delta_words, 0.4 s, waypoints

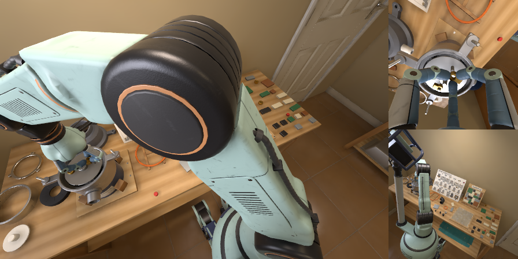R -335 448 182, 0 100 -1, 44 -1 -90, 13, tips 0 -15 132, 13 7 133, -13 7 133. Base. Camera 637, 0 83 55, 100 0 0

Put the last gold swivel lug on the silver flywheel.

R left 1 down 9 ccw 1 close 13t500500499i493499497m507499496 B500500500
